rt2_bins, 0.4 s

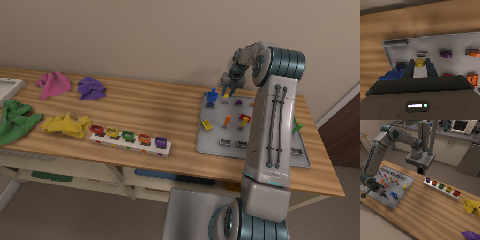R 700 7 932, 0 10 -100, -1 -100 -10, 30. Base. Camera -2 161 1573, 60 9 -79, 15 -99 0

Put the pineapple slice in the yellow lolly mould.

0 112 155 194 126 129 127 188 128 128 128
